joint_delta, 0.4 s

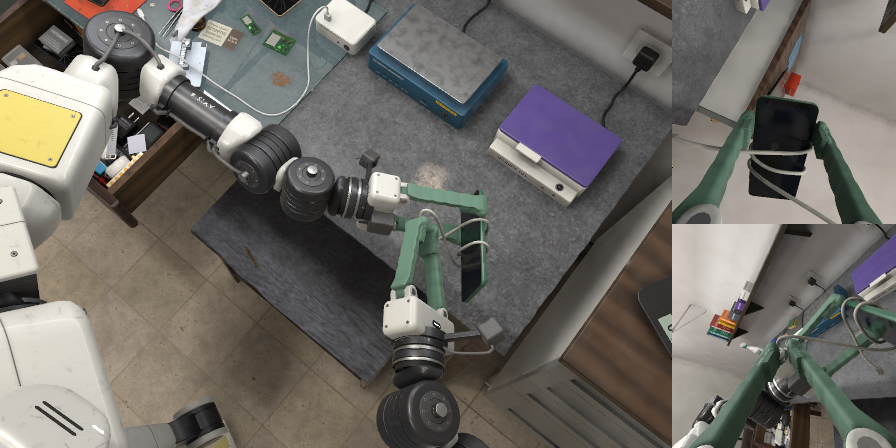R joints 75 0 -27 112 -60 -40 114, 614 136 610, 48 85 -19, 46 -44 -77, 9. L joints 100 54 -88 118 6 -32 -4, 710 152 506, 83 -52 -20, 27 6 96, 75. Torso joints 361. Camera 407 -78 1416, 12 32 -94, 91 -41 -2

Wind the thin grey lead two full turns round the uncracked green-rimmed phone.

R533508585363481587602491 L645540502543176544748491
